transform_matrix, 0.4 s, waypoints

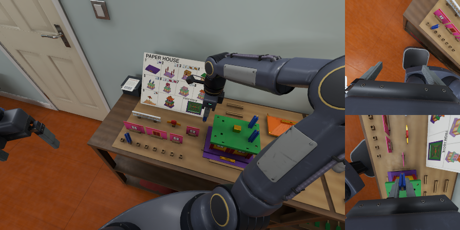R 407 -280 226, 0 0 -100, 84 -55 0, 15. L 324 278 362, 0 0 -100, 0 -100 0, 110. Base. Camera 45 -22 726, 60 -18 -78, -29 -96 0
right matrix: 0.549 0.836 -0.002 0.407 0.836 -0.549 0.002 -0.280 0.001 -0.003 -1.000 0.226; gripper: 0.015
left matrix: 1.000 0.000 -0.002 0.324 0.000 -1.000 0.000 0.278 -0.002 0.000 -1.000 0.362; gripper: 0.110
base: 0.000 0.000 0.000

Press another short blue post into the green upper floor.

right matrix: 0.550 0.835 -0.003 0.399 0.835 -0.550 -0.003 -0.364 -0.004 -0.001 -1.000 0.229; gripper: 0.000
left matrix: 1.000 0.000 -0.001 0.324 0.000 -1.000 0.000 0.278 -0.001 0.000 -1.000 0.362
